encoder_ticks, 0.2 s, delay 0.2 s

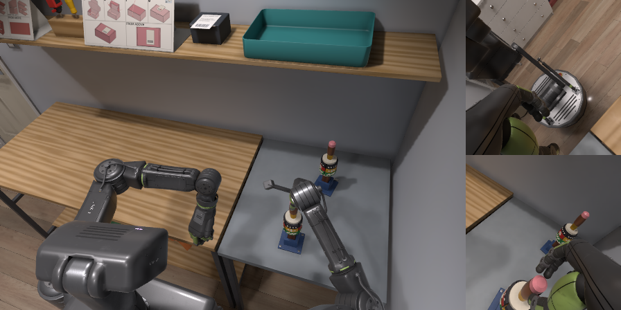R joints 51 42 -35 110 47 -90 44, 532 -206 1036, 0 15 -99, 100 0 0, 31, tips 17 25 124, 24 71 126, 7 71 125, -10 42 57, -22 41 52. L joints 90 20 -93 101 110 -96 -114, 371 53 992, 25 -7 -97, 93 -25 26, 41, tips 15 -19 124, 23 -74 125, 6 -75 125, -10 -40 66, -22 -39 59. Torso joints 464. Base. Camera -56 -301 1889, 62 31 -72, 34 -93 -11
2623,2523,1653,3294,2581,1029,2548,31,17,25,124,24,71,126,7,71,125,-10,42,57,-22,41,52,3077,2280,991,3196,3297,951,749,41,15,-19,124,23,-74,125,6,-75,125,-10,-40,66,-22,-39,59,464,0,0,2048

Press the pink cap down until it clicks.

2633,2521,1655,3295,2586,1018,2550,35,15,22,124,24,72,125,7,72,125,-10,41,65,-22,39,56,3077,2281,991,3196,3297,951,749,40,16,-19,124,24,-74,125,6,-75,125,-10,-40,66,-21,-39,59,464,0,0,2048
